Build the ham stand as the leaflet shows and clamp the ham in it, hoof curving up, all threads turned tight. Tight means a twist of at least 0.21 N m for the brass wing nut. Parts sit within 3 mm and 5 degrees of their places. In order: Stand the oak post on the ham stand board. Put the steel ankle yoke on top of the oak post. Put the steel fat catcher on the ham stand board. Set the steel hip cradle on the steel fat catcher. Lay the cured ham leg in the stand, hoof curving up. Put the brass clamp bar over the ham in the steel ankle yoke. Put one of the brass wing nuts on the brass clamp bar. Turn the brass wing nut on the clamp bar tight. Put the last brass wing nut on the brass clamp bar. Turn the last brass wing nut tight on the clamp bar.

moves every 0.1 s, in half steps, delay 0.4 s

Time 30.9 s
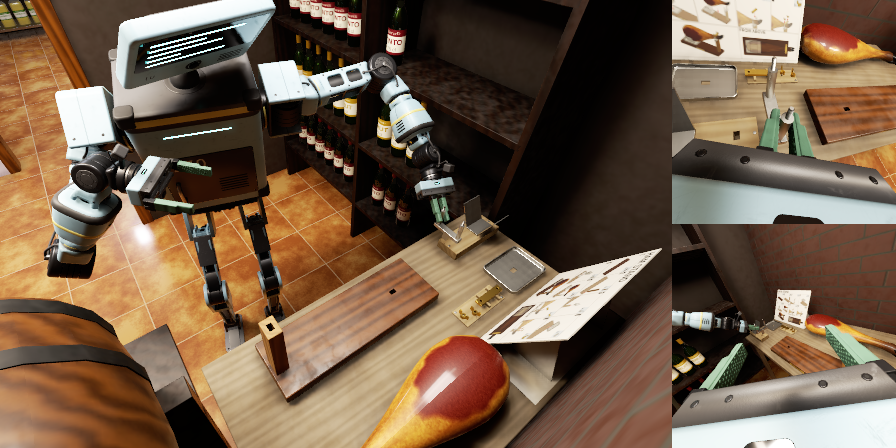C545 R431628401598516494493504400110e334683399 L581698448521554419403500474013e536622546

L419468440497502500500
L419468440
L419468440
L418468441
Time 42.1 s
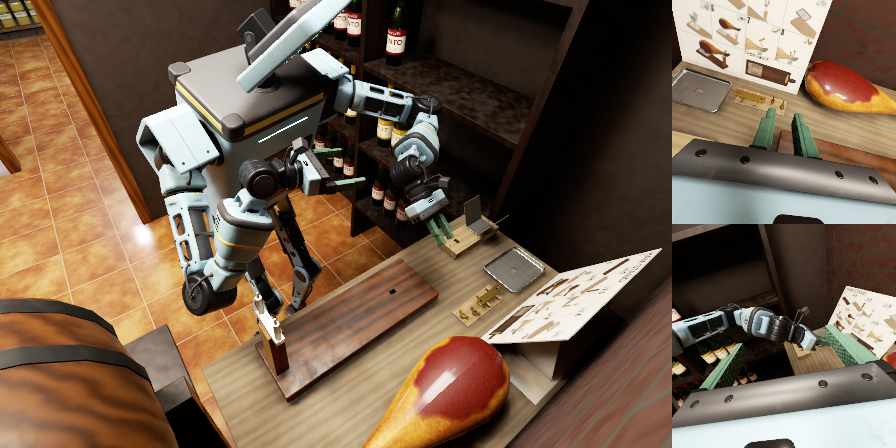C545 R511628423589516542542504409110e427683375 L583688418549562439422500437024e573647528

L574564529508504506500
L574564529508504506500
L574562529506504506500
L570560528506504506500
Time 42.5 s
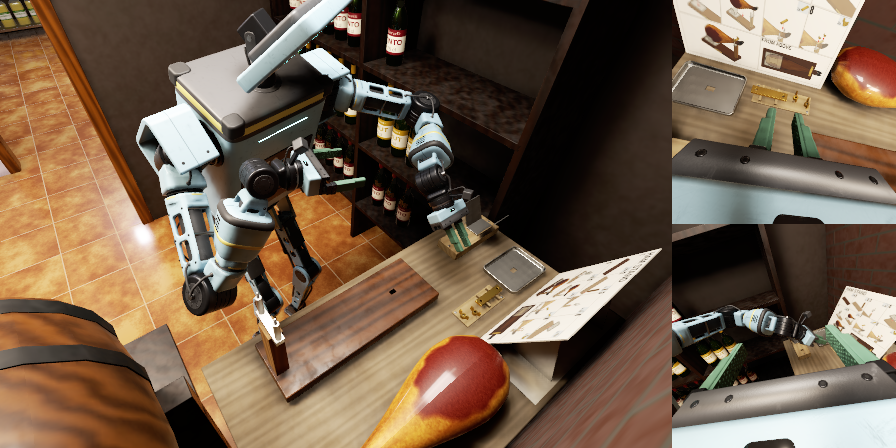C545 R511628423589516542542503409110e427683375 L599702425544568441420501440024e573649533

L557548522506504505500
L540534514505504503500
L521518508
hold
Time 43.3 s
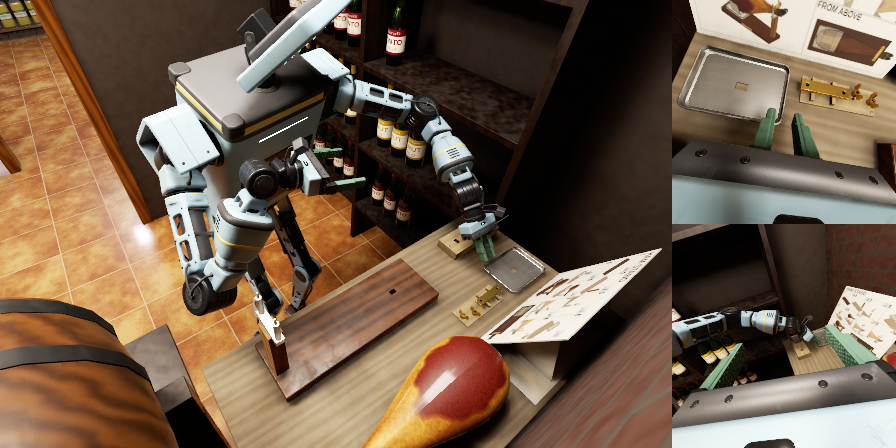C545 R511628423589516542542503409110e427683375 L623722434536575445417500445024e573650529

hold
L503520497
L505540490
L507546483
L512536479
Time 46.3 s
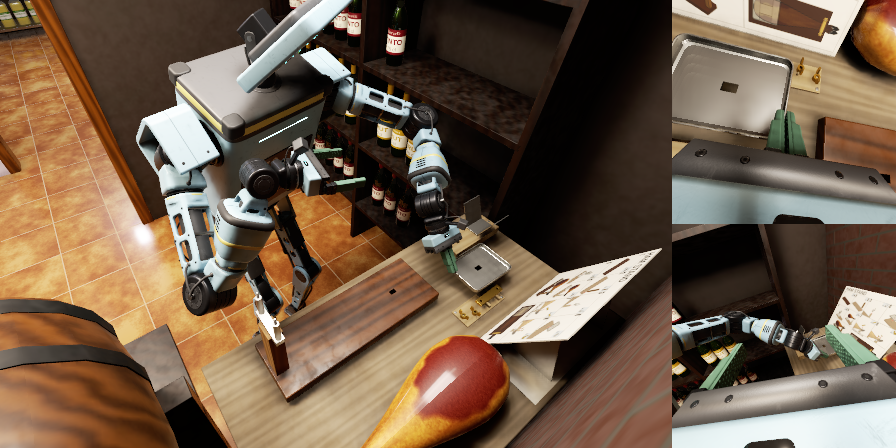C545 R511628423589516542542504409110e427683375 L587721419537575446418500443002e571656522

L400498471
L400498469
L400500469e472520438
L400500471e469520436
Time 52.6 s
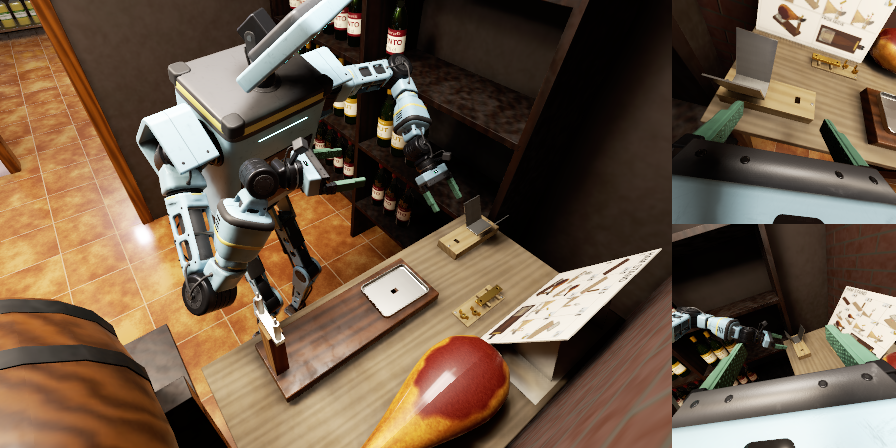C545 R511628423589516542542504409110e427683375 L604708486550559437422500438107e554635584

hold
L500500500500498500500
hold
hold
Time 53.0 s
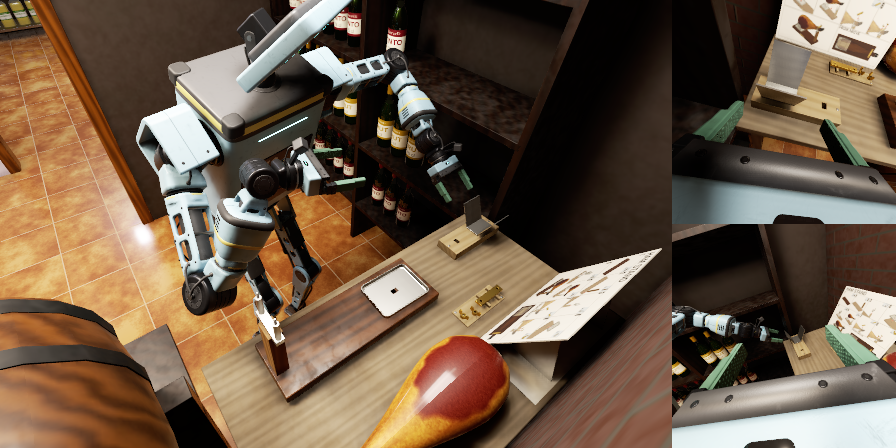C545 R511628423589516542542504409110e427683375 L613708496551557436422500438107e552633586

hold
hold
L512516486500504500500
L527532473500506500500
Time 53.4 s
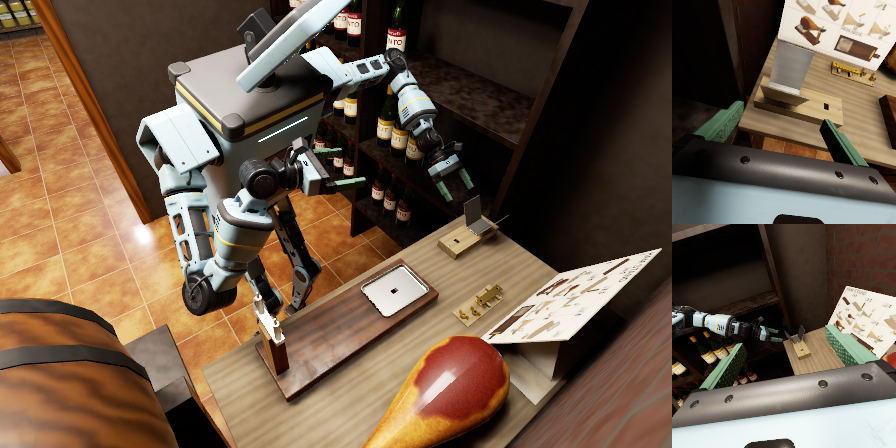C545 R511628423589516542542503409110e427683375 L613708496552557437422500437107e552633586

L535542466500506500500
L535540466500506500500
L530534469500504500500
L525526473500502500500
L519524475
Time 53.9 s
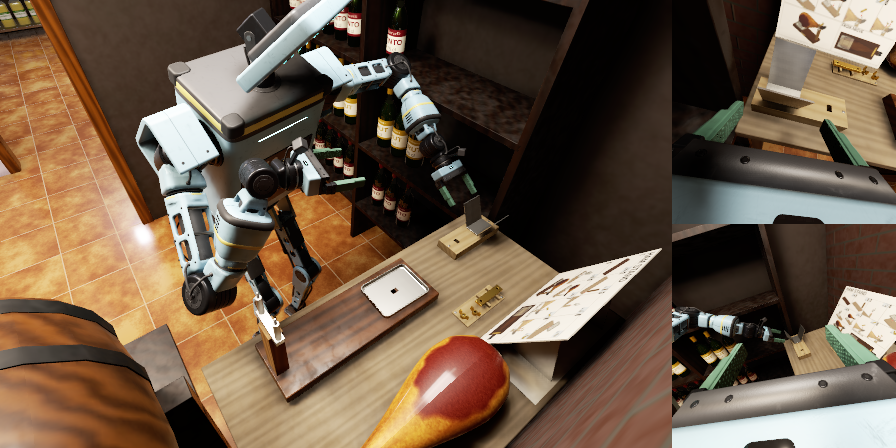C545 R511628423589516542542504409110e427683375 L618714491550557435420500440107e556638581

L519524473
L517522476
L516520478
L510512486
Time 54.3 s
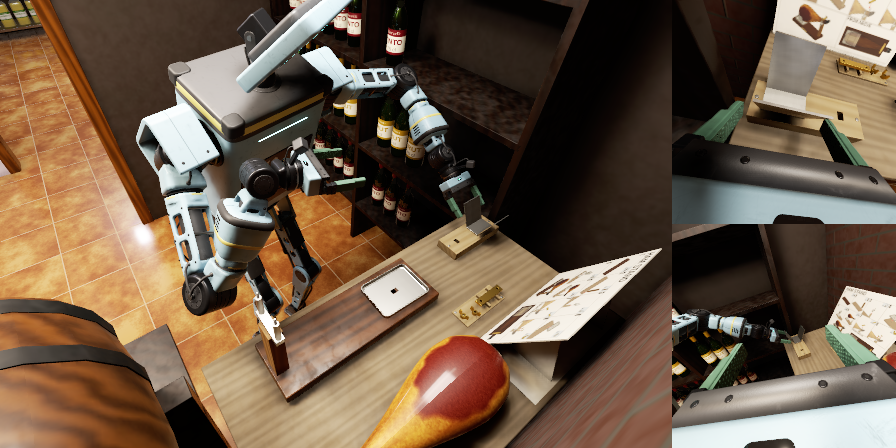C545 R511628423589516542542503409110e427683375 L624720484548557433419500442107e561644573

hold
hold
L498500501500500500460
L500500500500500500460
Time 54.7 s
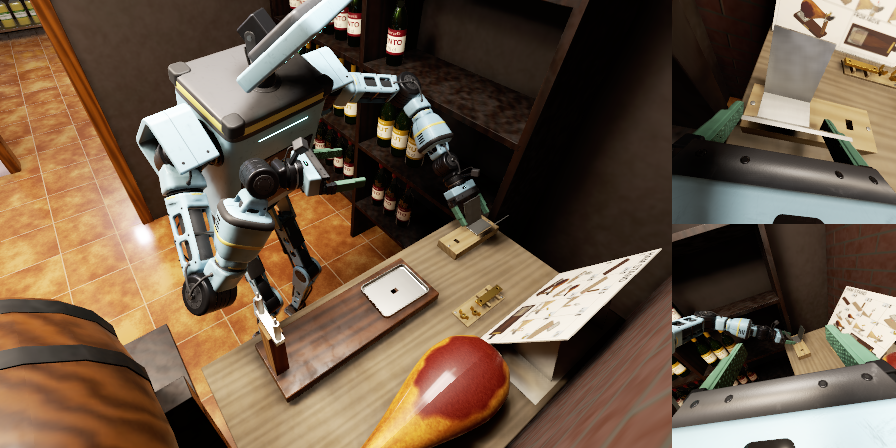C545 R511628423589516542542504409110e427683375 L627724480548557433419500442107e563648568

L500500500500500500460
L500500500500500500460
L503500503500500500490
L503500503500500500490
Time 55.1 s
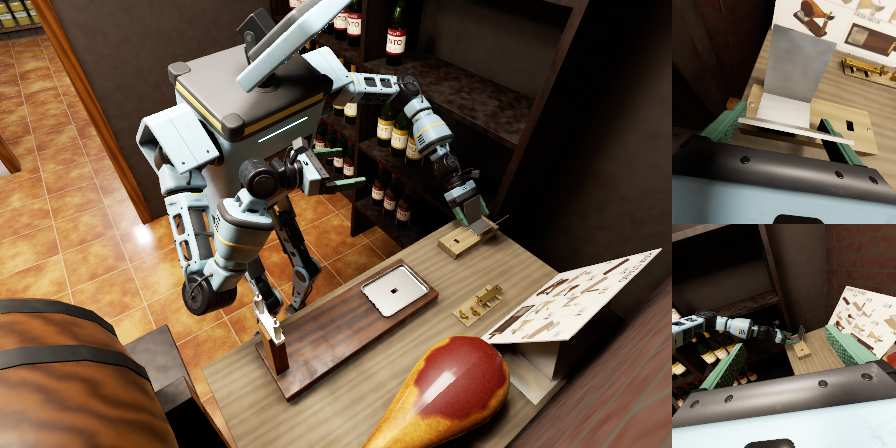C545 R511628423589516542542504409110e427683375 L627724480548557433419500442085e563648568

L503500503500500500490
hold
hold
hold
hold
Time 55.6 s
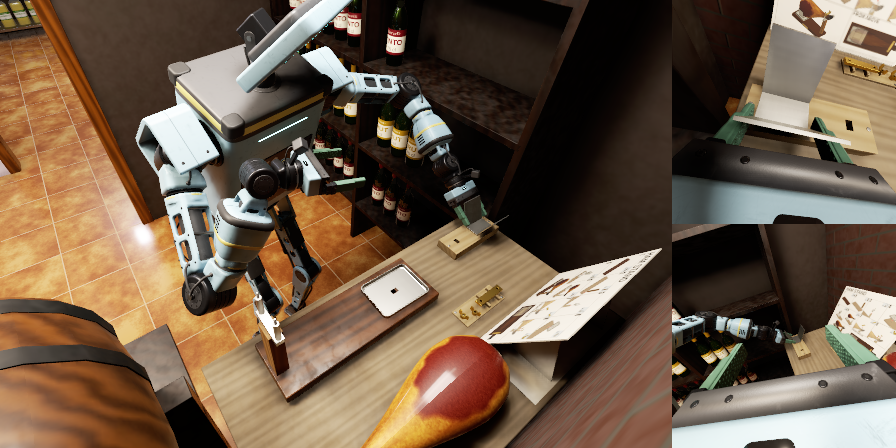C545 R511628423589516542542504409110e427683375 L627724480547557433418500442080e563648568

L503476501
L500454500
L484436490497498499500
L461440477497496499500
L435458462499496498500e500474506
L419474450499496498500
L413482444
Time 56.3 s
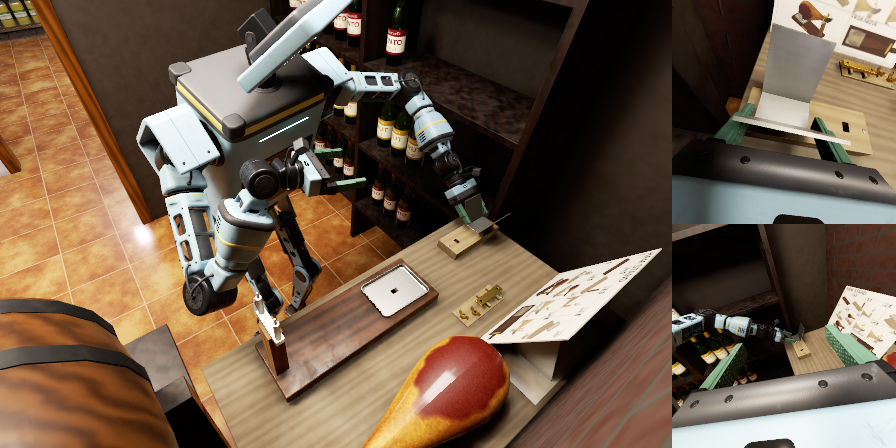C545 R511628423589516542542504409110e428683375 L627719480548558434419500442080e564641569

L412486442498500501500
L415488439
L417488438
L415490439498504501500
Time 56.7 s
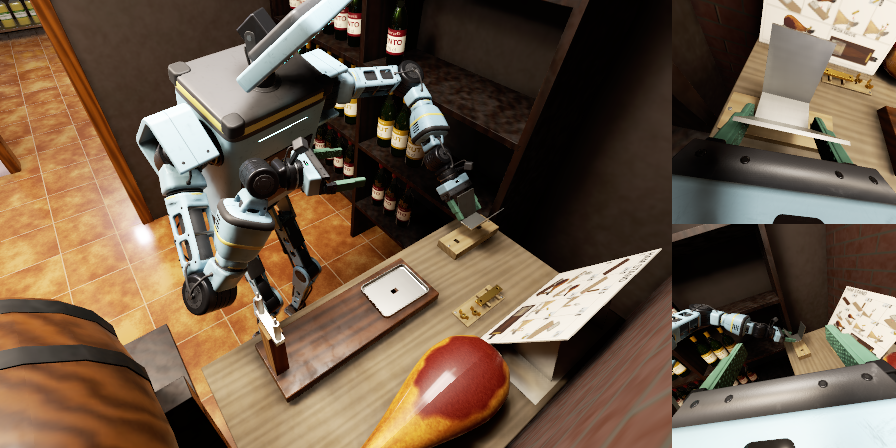C545 R511628423589516542542504409110e427683375 L612711471551557436421501439080e564638568

L415490439e520514445
L417488436497504499500
L417488436497504499500
L417490438
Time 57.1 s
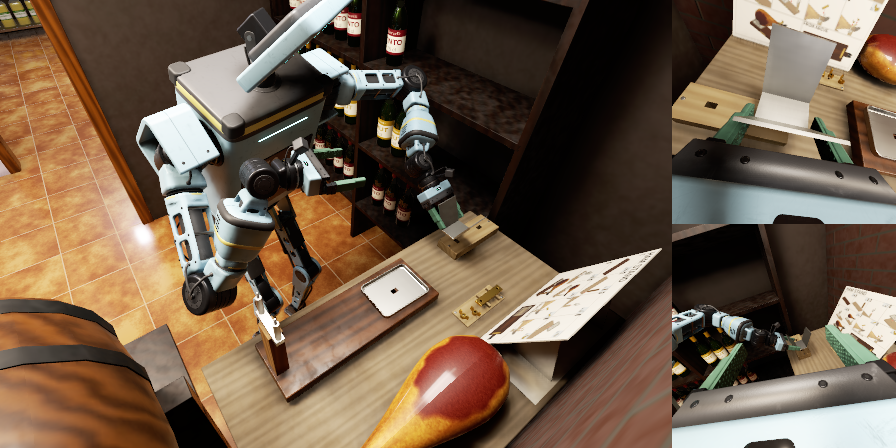C545 R511628423589516542542504409110e427683375 L594709458550558435421500439080e568642561

L417492438500504500500
L425490429
L435490420497502499500e503518396
L444492415
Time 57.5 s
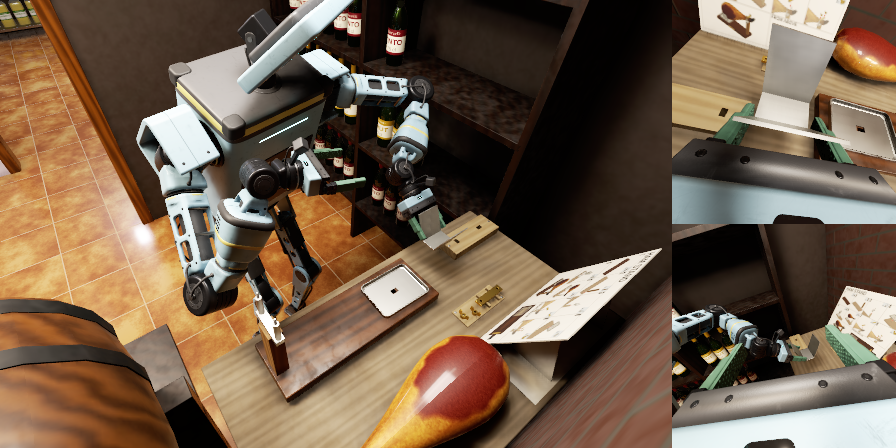C545 R511627423589516542542503409110e428683375 L576707444549557434419500441080e572646546

L447496412
L449500413
L453500418
L462498432
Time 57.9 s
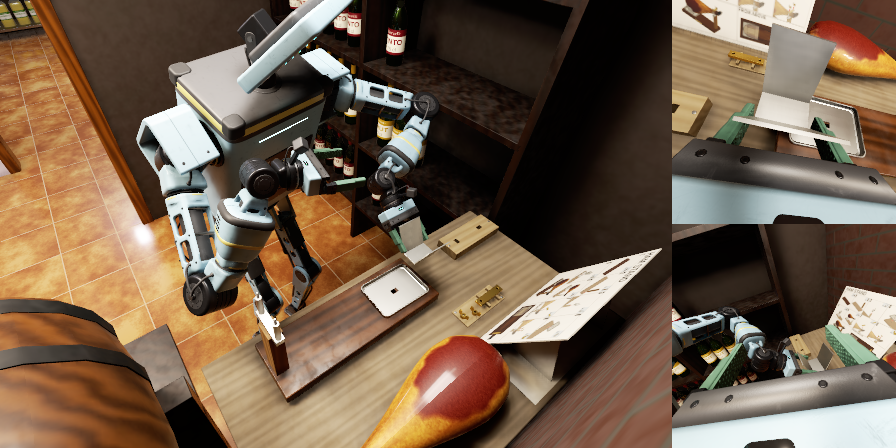C545 R511628423589516542542503409110e428683375 L560706428548557433419500442080e573650524

L470498453
L484498476
hold
hold
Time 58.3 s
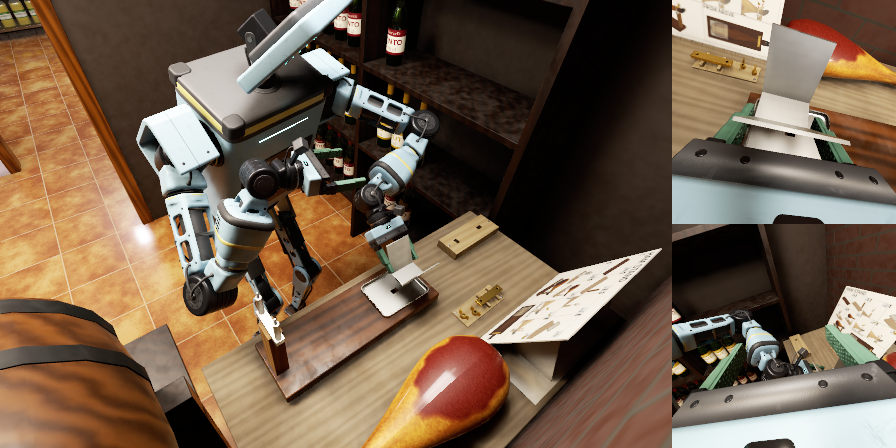C545 R511628423589516542542504409110e428683375 L550706409548557433419500442080e568655504

hold
hold
hold
hold
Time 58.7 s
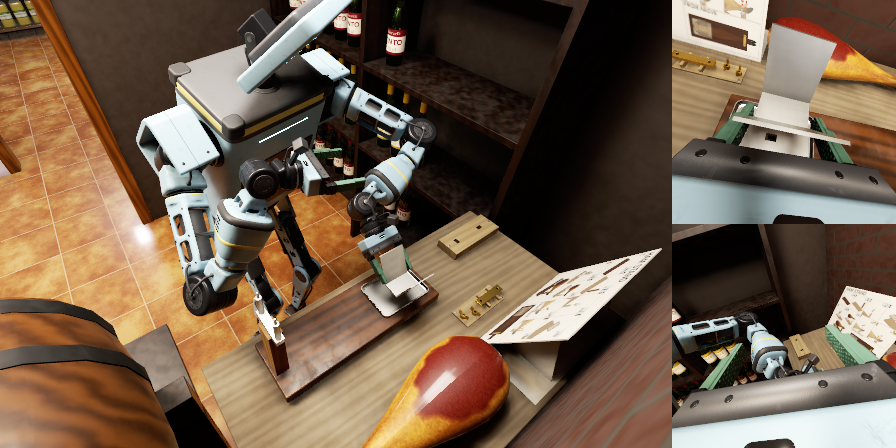C545 R511628423589516542542504409110e428683375 L547706404548557433418500442080e566655501

L502504506503500510500
L501510510509502520500
L502514512511502528500
L502516512510502530500
L502516512510502530500
L500516513510502530500
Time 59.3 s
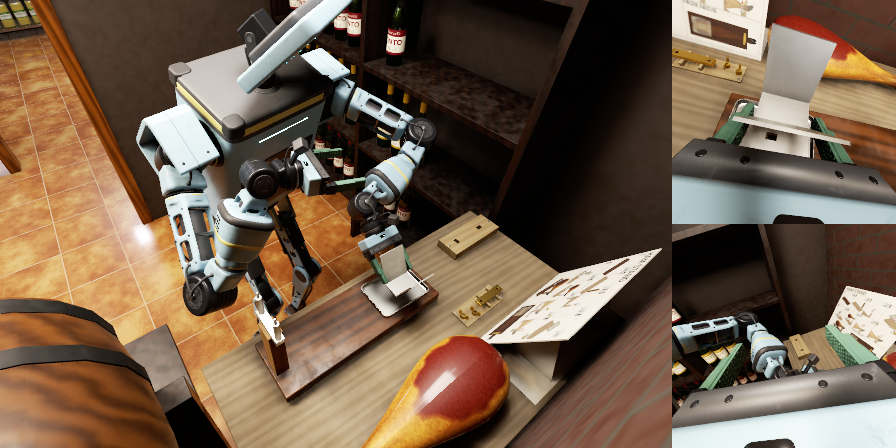C545 R511628423589516542542504409110e428683375 L547707405544561434418497442080e567654503

L499516511508502525500
L499518509506502519500
L500520506504500511500
L501520504
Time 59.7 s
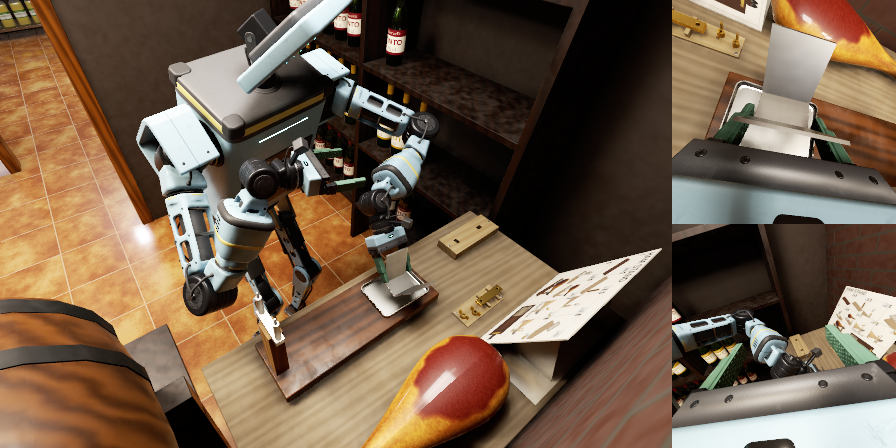C545 R511628423589516542542504409110e428683375 L547712408527575440420483443080e569652507

L506514500
L511508503
L513508502501500496500
L513508502499498490500
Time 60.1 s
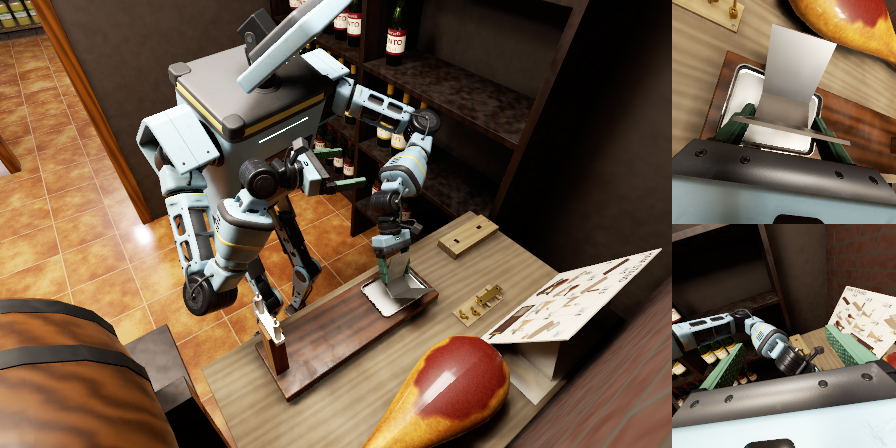C545 R511628423589516542542504409110e428683375 L547716409516581443422475442080e570652509

L509510503496496480500
L506510505493496473500e491516490
L502512506493494466500
L500514506493494466500
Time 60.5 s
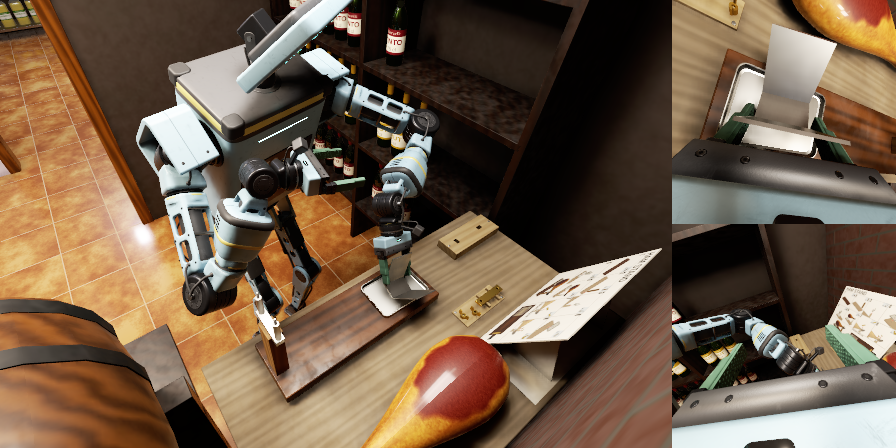C545 R511628423589516542542503409110e428683375 L548717409516580442422474443080e570653510

L497516505493494471500
L495516504495496477500
L493518504497496478500
L493518504496496482500
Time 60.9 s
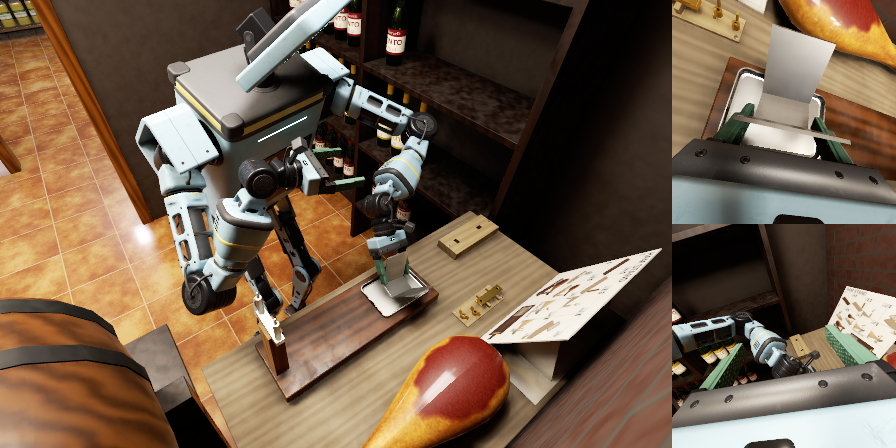C545 R511628423589516542542503409110e427683375 L547717410531571437419485443080e568657508

L493522504498498488500
L494524502501500496500
L496524501504500501500
hold
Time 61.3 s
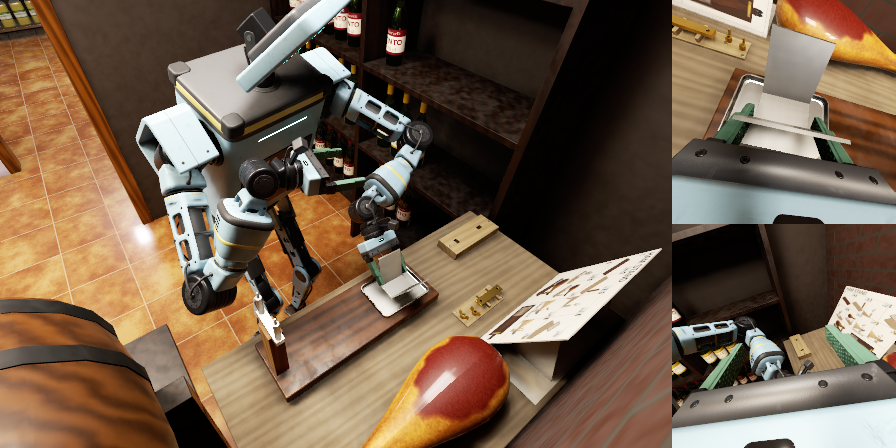C545 R511628423589516542542504409110e427683375 L545718411546559434419497441080e564663505

L498524501
hold
hold
L498516501504500505500
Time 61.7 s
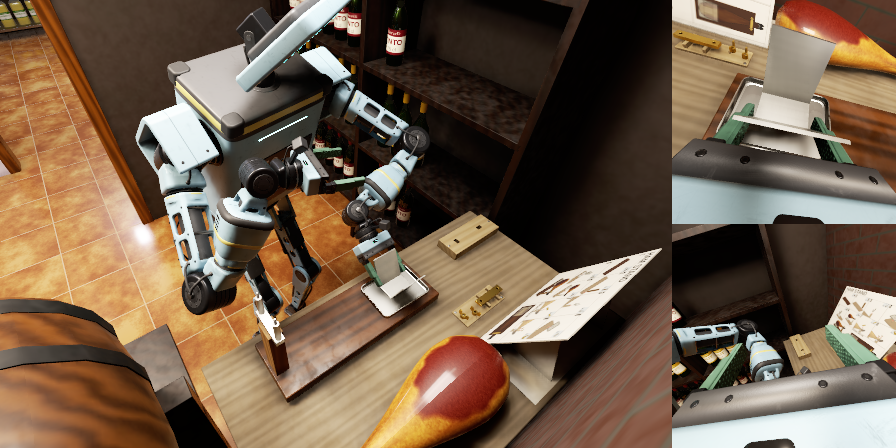C545 R511628424589516542542503409110e427683375 L544718411551554433420501440080e563665504

L500510500503500503500
L500504500501500502500
L500498500500500500500
L499496498506500500500
L497494499513500500500
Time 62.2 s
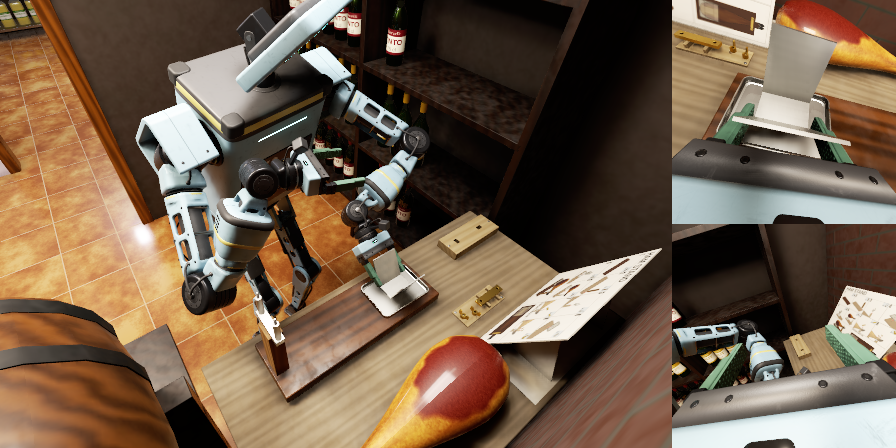C545 R511628423589516542542504409110e427683375 L544718411551554433420502440080e563665504

L497494499515500500500
L497494497515498500500
L497494497515498500500
L497494499516500499500
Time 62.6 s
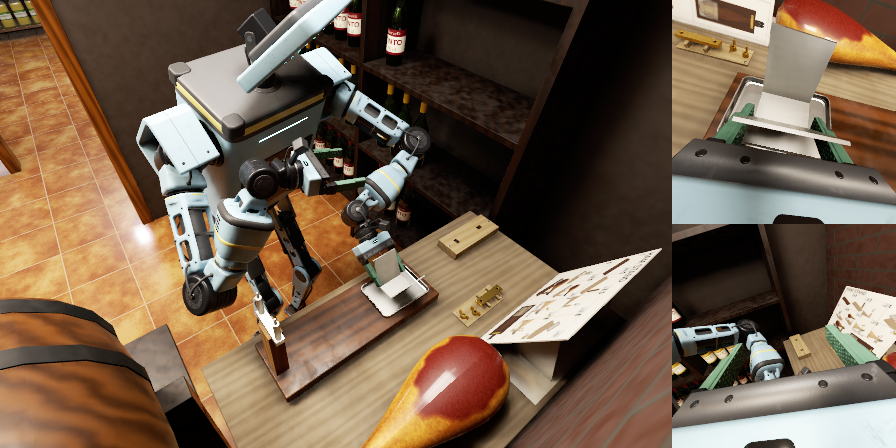C545 R511628423589516542542503409110e427683375 L544718411551558436420504440080e564663503

L499494498515500500500
L497496499513500500500
L497502499508500499500
L498506501
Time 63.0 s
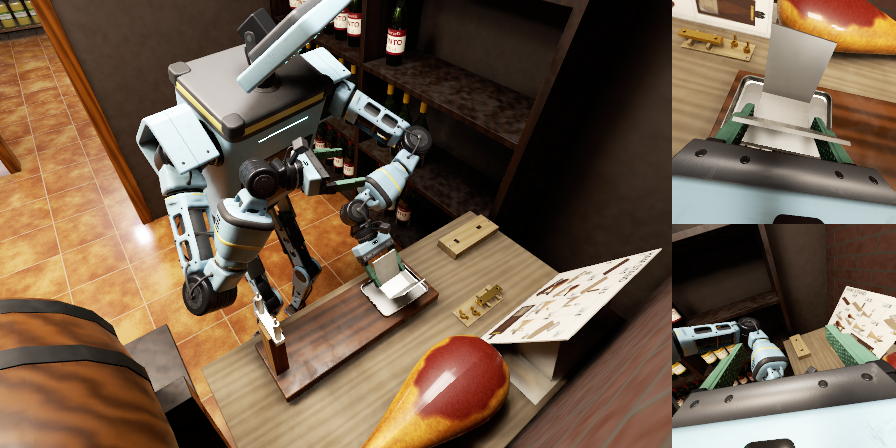C545 R511627423589516542542503409110e427683375 L544717410551567446420512441080e563660499

L497506499
L499504496
L498504494
L498504492
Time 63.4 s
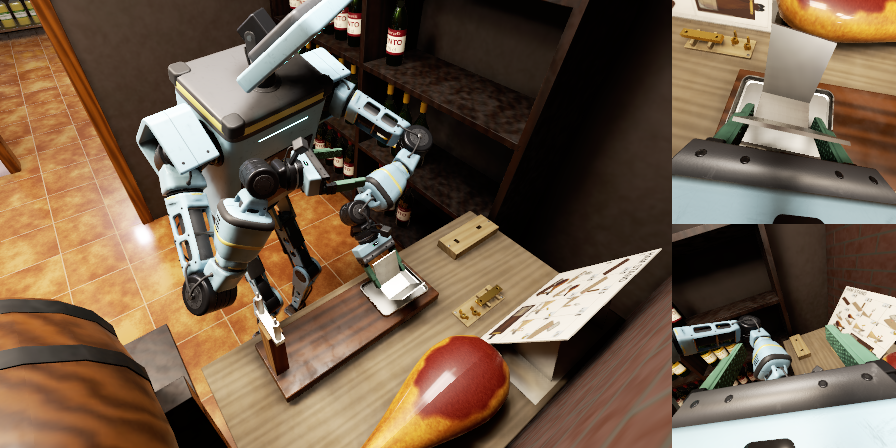C545 R511627423589516542542503409110e427683375 L543717410551569449420515441080e563659496

L498502492
L500504494497500503500
L502502499490500501500e504502507
L503500503483500499500
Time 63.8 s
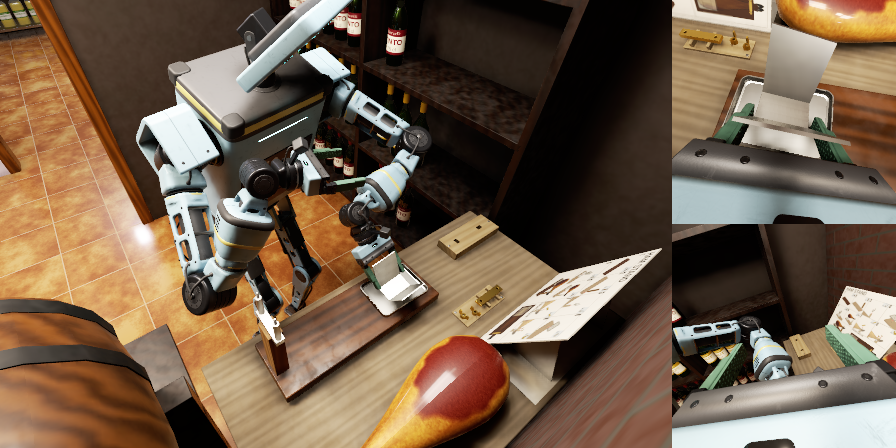C545 R511628423589516542542503409110e427683375 L543717409551569449421516441080e562659495

L502500506479502498500
L502500506479502498500
L502500508479500500500
L501502508481500500500
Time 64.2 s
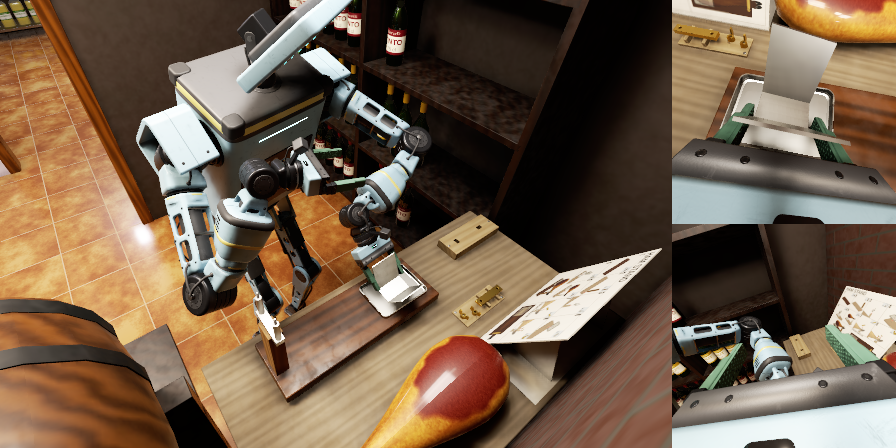C545 R511628423589516542542503409110e428683375 L543719409550566444420510441080e563660496

L501506508487502500500
L501508508493500498500
hold
L502504506
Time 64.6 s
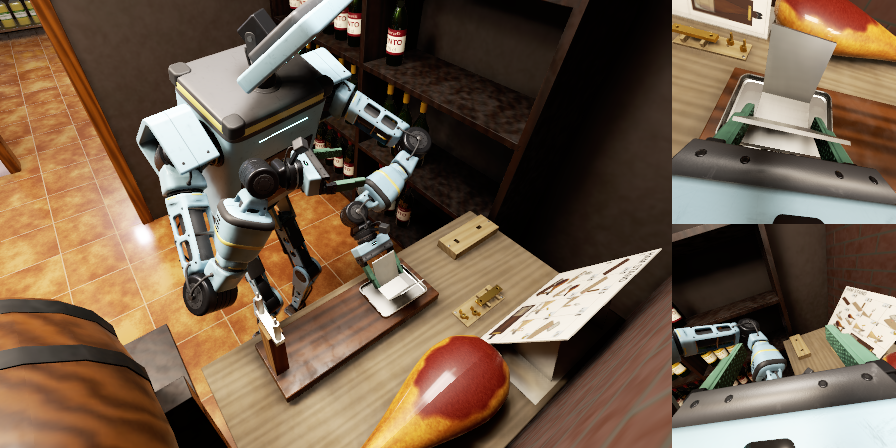C545 R511627423589516542542503409110e428683375 L543719410549558435420502441080e563664503

hold
hold
L502508506
L502514506503500501500
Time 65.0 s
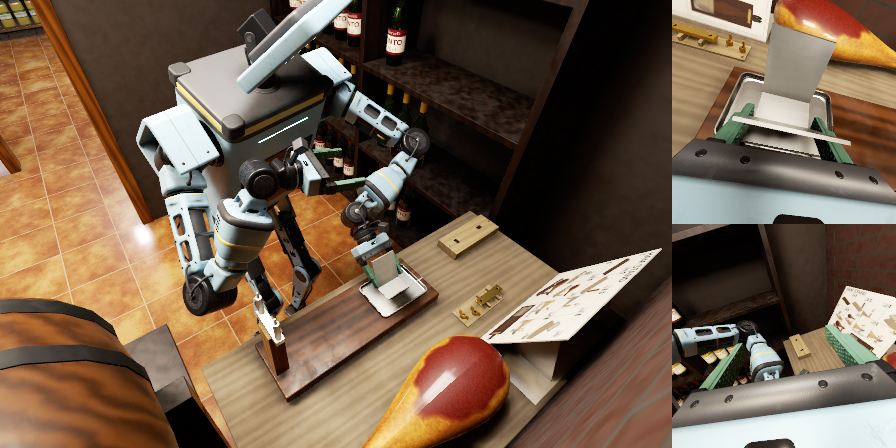C545 R511628423589516542542504409110e428683375 L543720411549555433419500441080e563665504

L502518506
L502518506504498501526
hold
hold
hold
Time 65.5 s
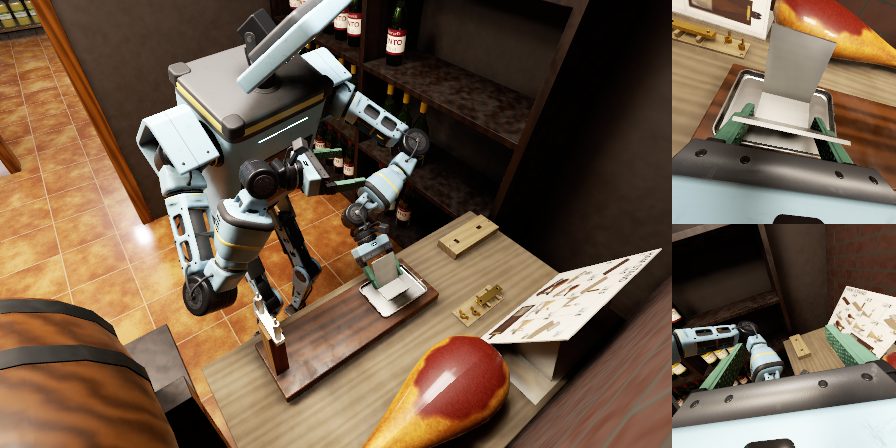C545 R511628423589516542542504409110e428683375 L543723411548556432419499442080e563666505

L497500505
L486488521
L472474538
L464466551
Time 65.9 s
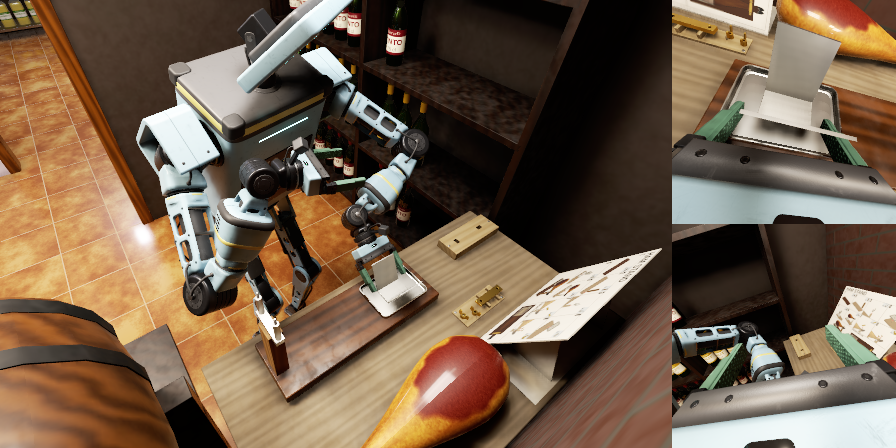C545 R511628423589516542542504409110e428683375 L543724412549557434419500441106e563667505

L466464557500500500484
L490468568501500502500
L520476577503500501465e526470569
L547484582503500501500e529458590
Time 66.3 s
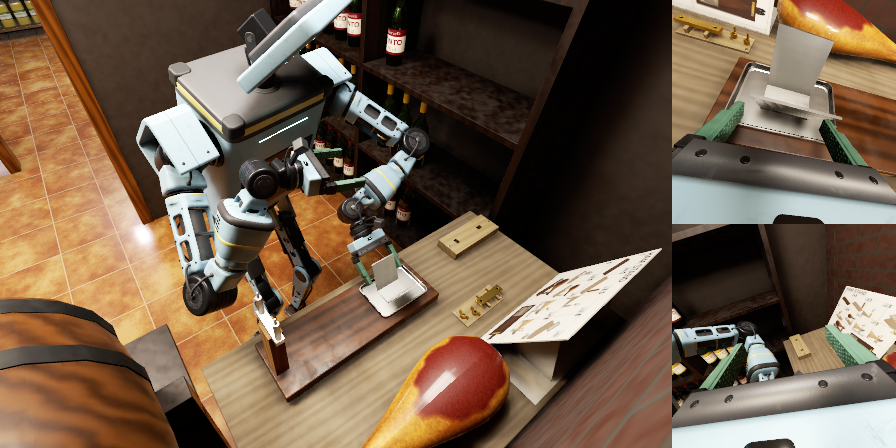C545 R511628423589516542542504409110e428683375 L538719419549557434419500441106e564666508

L564492582503498503474
L570496583503498503500
L570494583503500503484
L567494584505500503500
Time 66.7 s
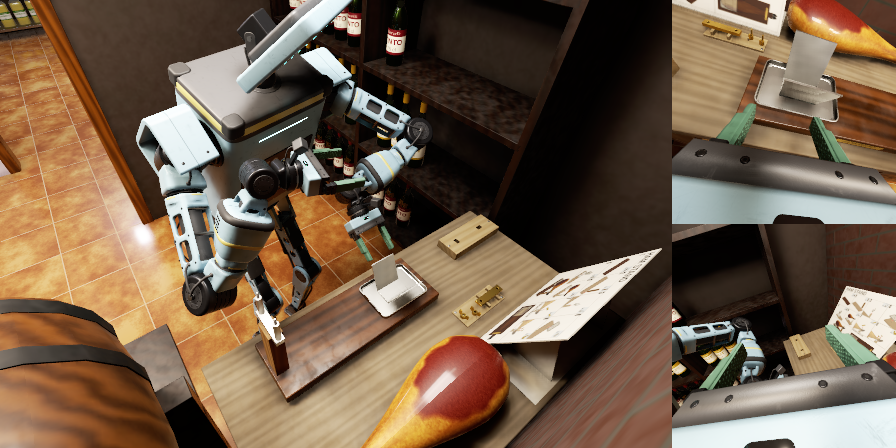C545 R511628423589516542542503409110e427683375 L543713437548558435419500441062e569661522

L563494587504500501489
L560496588503498501500
L556496591503498501489
L551494595
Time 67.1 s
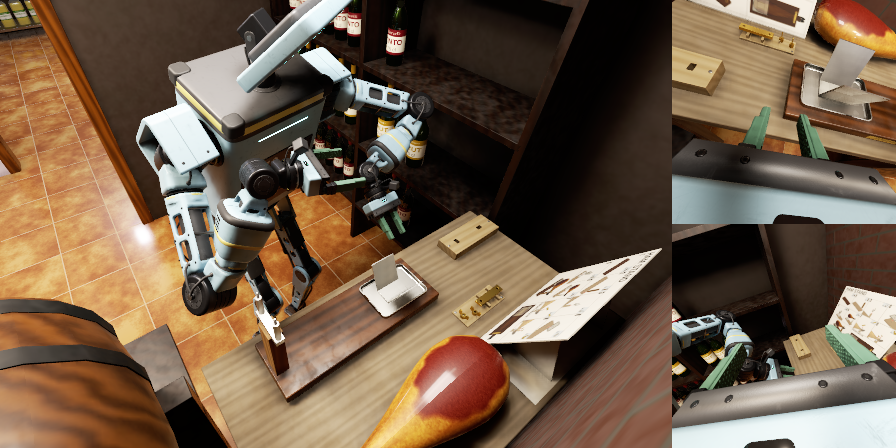C545 R511628423589516542542504409110e427683375 L556712454547561437420500440038e570650548

L545494597503500501492
L540496599
L538496601501498502494
L533496603e417462583
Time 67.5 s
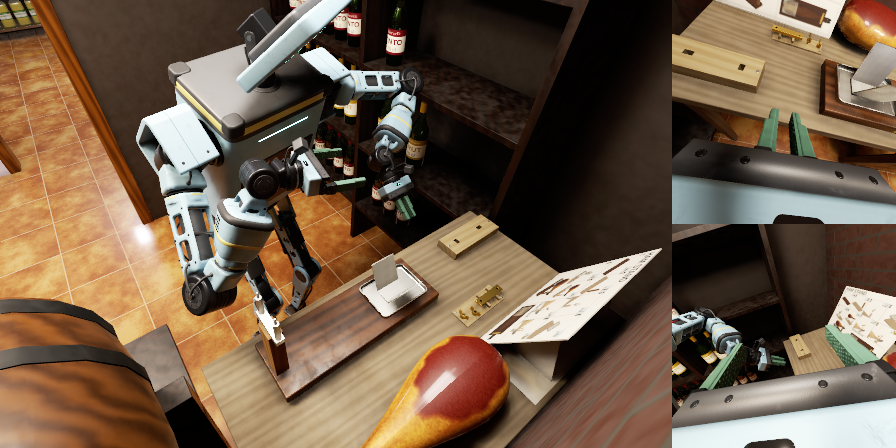C545 R511628423589516542542504409110e427683375 L568711474547563438420500440016e561641574

L526496603
L526496603
L525498605502500499500
L525496605
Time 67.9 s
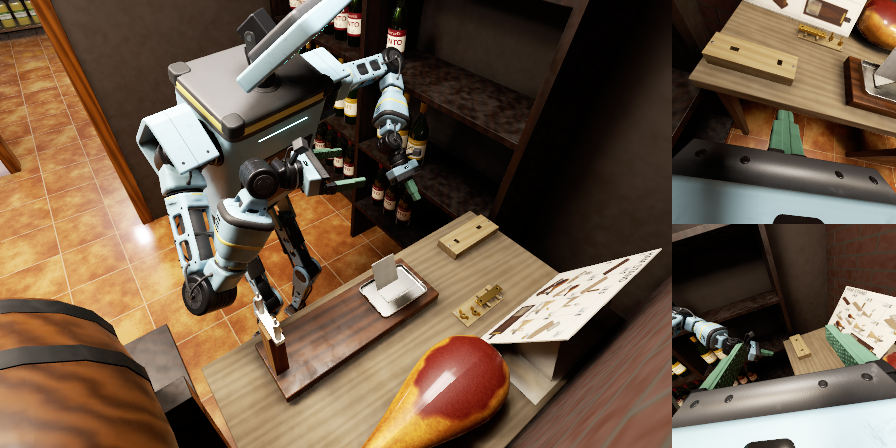C545 R511628423589516542542504409110e427683375 L577710496547564439421500439000e544631593

L525496605
L525498603500498500500
L525498597
L519498580
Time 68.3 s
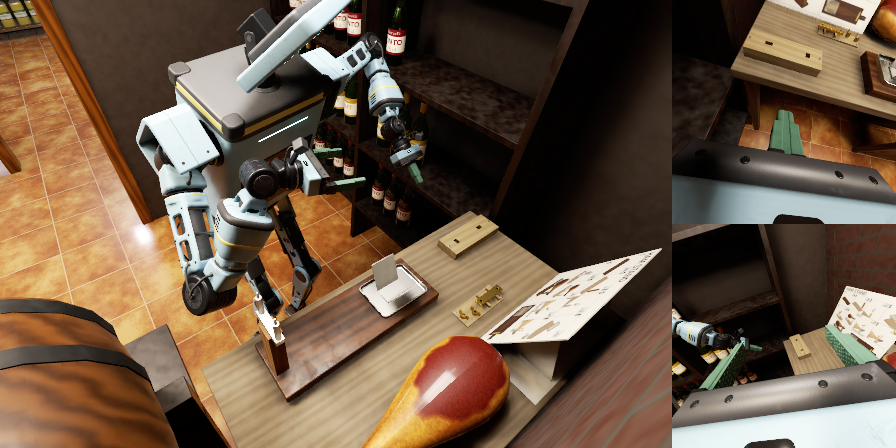C545 R511628423589516542542504409110e427683375 L582709519547564439421500439000e527624604

L514498558501500502500
L507498529
L502500508
hold
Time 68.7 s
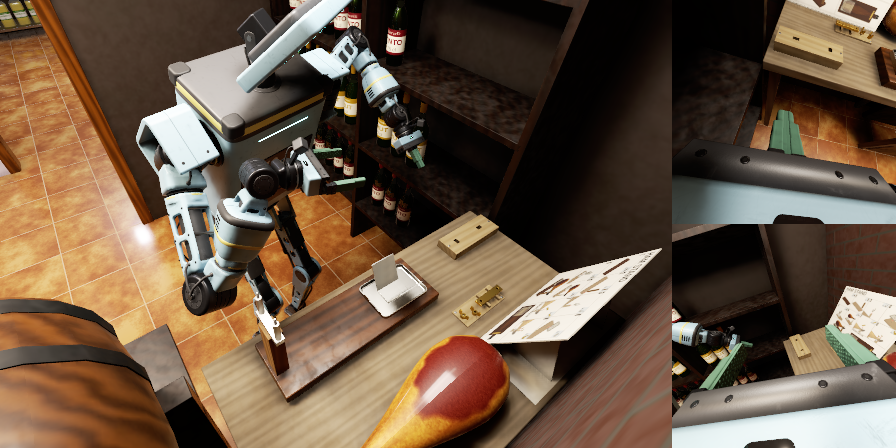C545 R511628423589516542542504409110e427683375 L587709542547564440421500438000e514622609

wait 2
L500500500 B501498495
B503496485
B505493474
B507490465
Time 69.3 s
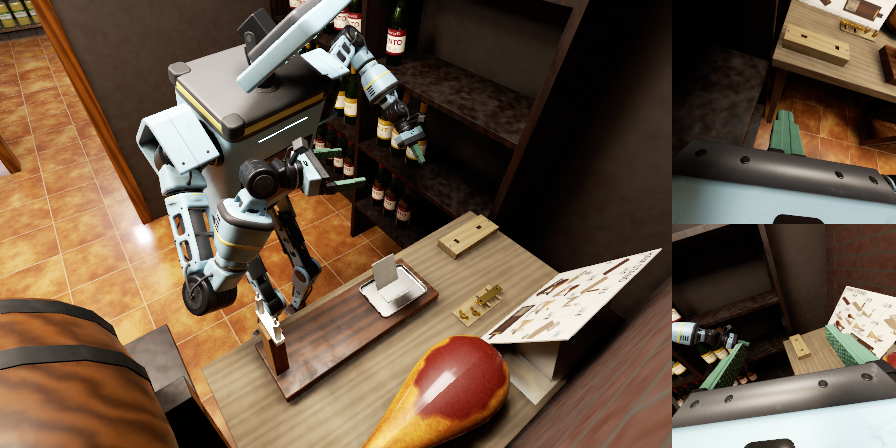C545 R511628423589516542542504409110e427683375 L588709544547565440421500438000e513622609

B509488456
B511485447
B512483439
B513481433
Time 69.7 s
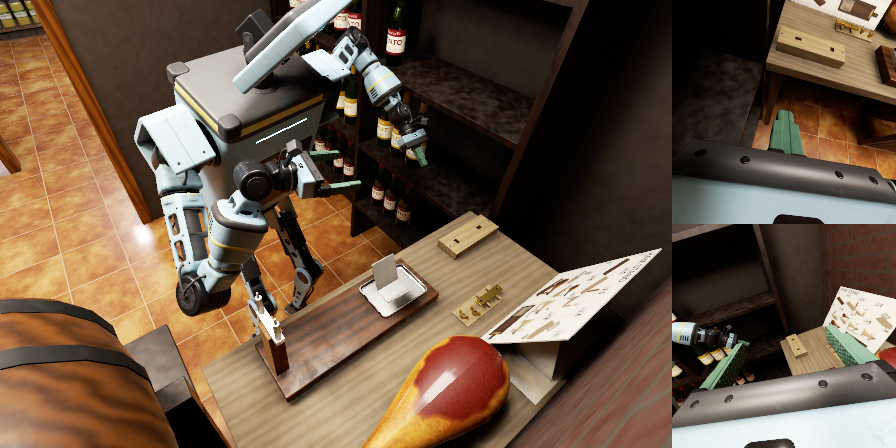C545 R507628417592516537537503407110e419683373 L590709534543565437418500443000e521622600

B514480428
B514478424
B515478422
B515477420
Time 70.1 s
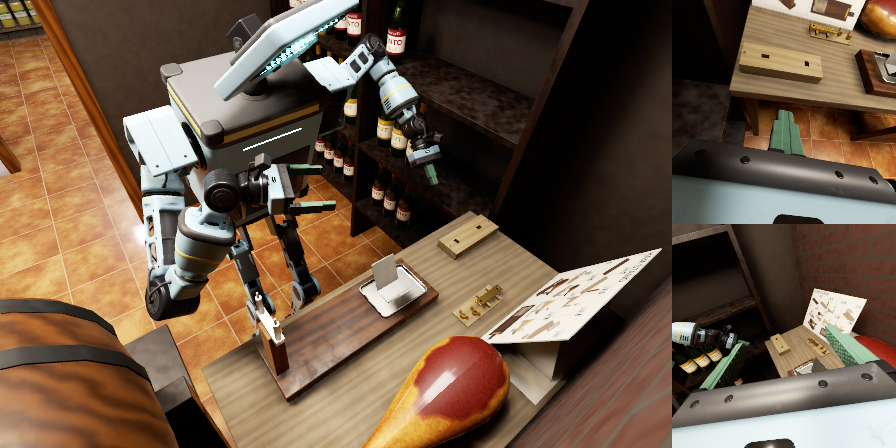C545 R493628399596516521521503402110e397683370 L594709500532565431410500457000e538622576

B515477420
B515478422
B514479426
B513480430
